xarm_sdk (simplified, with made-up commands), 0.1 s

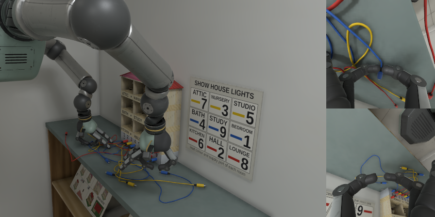R 356 -405 131, 19 17 -97, -65 76 0, 12, tips 0 -16 129, 23 102 129, 0 14 131, -23 103 129. L 421 187 1, 21 15 -97, -69 72 -4, 2, tips 0 12 128, 23 -102 130, 0 -8 130, -23 -101 130. Base. Camera -169 -1054 542, 62 74 -25, 77 -63 4
right.set_servo_cartesian([356.5, -404.6, 131.4, 180.0, 14.9, -139.4])
right.set_gripper_position(81)
right.move_thumb(0.0, -15.6, 128.8)
right.move_index(23.0, 102.5, 129.0)
right.move_middle(0.0, 14.1, 131.1)
right.move_ring(-23.0, 102.7, 128.8)
left.set_servo_cartesian([421.1, 186.6, 0.9, -177.7, 14.6, -135.4])
left.set_gripper_position(15)
left.move_thumb(0.0, 11.5, 128.1)
left.move_index(23.0, -101.5, 129.9)
left.move_middle(0.0, -8.4, 130.2)
left.move_ring(-23.0, -101.2, 130.2)
base.move(0.0, 0.0, 0.0)

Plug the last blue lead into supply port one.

right.set_servo_cartesian([356.5, -404.6, 131.5, 180.0, 14.9, -139.4])
right.set_gripper_position(80)
right.move_thumb(0.0, -15.8, 128.9)
right.move_index(23.0, 101.9, 129.8)
right.move_middle(0.0, 13.7, 131.1)
right.move_ring(-23.0, 103.3, 129.3)
left.set_servo_cartesian([420.9, 186.7, 0.0, -177.8, 14.6, -135.4])
left.set_gripper_position(0)
left.move_thumb(0.0, 10.1, 127.0)
left.move_index(23.0, -96.3, 134.2)
left.move_middle(0.0, -3.4, 128.2)
left.move_ring(-23.0, -95.2, 135.2)
